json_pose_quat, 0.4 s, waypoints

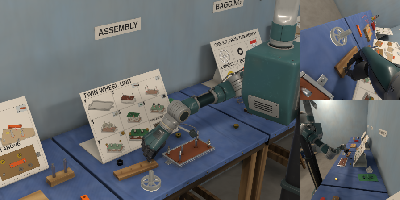R 448 159 40, 34 1 -94, -1 100 0, 1, tips 15 35 124, 16 57 126, 6 44 70, -10 40 62, -21 39 56. Base. Camera -433 1200 980, 58 -68 -45, -76 -65 1
{"arm": {"position": [0.448, 0.159, 0.040], "rotation": [0.174, -0.004, 0.985, 0.002], "gripper": 0.001, "thumb": [0.015, 0.035, 0.124], "index": [0.016, 0.057, 0.126], "middle": [0.006, 0.044, 0.070], "ring": [-0.010, 0.040, 0.062], "little": [-0.021, 0.039, 0.056]}, "base": [0.000, 0.000, 0.000]}

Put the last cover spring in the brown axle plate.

{"arm": {"position": [0.448, 0.158, 0.057], "gripper": 0.000, "thumb": [0.016, 0.039, 0.123], "index": [0.017, 0.052, 0.124], "middle": [0.006, 0.044, 0.069], "ring": [-0.010, 0.041, 0.061], "little": [-0.021, 0.040, 0.055]}}
